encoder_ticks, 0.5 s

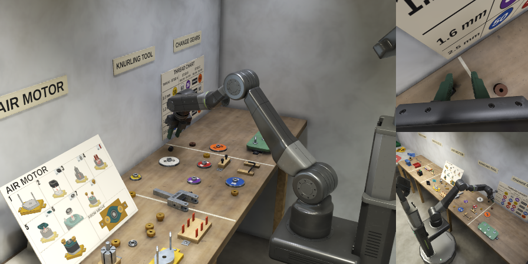R joints 14 56 50 -5 49 15, 773 -267 61, 39 -17 -91, -45 -89 -3, 34. Torso joints 392. Base. Camera -173 1366 836, 42 -83 -37, -89 -45 1
2213,2682,2618,1990,2609,2220,34,392,0,0,2048

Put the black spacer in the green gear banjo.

2119,2671,2779,1554,2547,3017,34,392,0,0,2048
